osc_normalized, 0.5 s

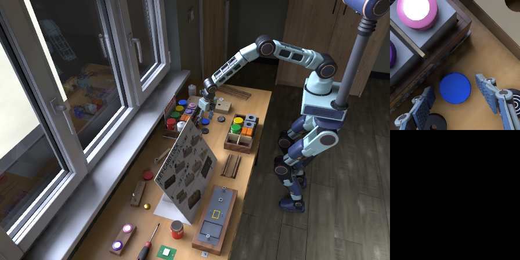R 645 205 26, 15 -10 -98, -50 -86 2, 77. Base. Camera 214 1586 1214, 26 -71 -66, -95 -31 -3

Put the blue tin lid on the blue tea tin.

[0.000, 0.000, 0.000, 0.000, 0.000, 0.000, 0.36, 0.000, 0.000, 0.000]
